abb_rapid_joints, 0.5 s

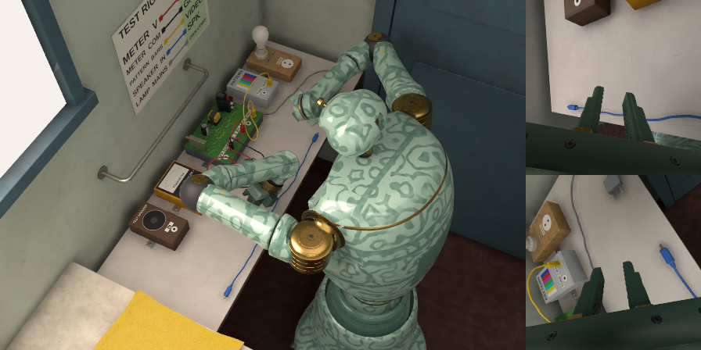R joints 92 48 -98 130 106 -142 61, 452 -276 123, 35 -49 -80, -88 13 -46, 26. L joints 103 12 -114 124 130 -139 -25, 379 138 106, 28 56 -78, -12 -78 -61, 26. Torso joints 256. Base. Camera -267 835 1684, 36 -44 -82, -80 -60 -3
T_ROB_R: MoveAbsJ [92.0,47.8,-98.0,129.8,105.5,-141.9,60.8], vmax, fine, tool0;
T_ROB_R: g_MoveTo 25.8;
T_ROB_L: MoveAbsJ [103.2,11.6,-113.6,123.6,129.7,-139.3,-25.4], vmax, fine, tool0;
T_ROB_L: g_MoveTo 25.9;
Set_torso [256.1];
Set_base [0.0,0.0,0.0];

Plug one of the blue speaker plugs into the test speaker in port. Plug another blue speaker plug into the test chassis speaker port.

T_ROB_R: MoveAbsJ [94.3,41.8,-99.1,127.8,121.0,-142.7,52.2], vmax, fine, tool0;
T_ROB_L: MoveAbsJ [99.1,29.0,-112.1,132.7,130.7,-139.4,-69.1], vmax, fine, tool0;
Set_torso [257.0];
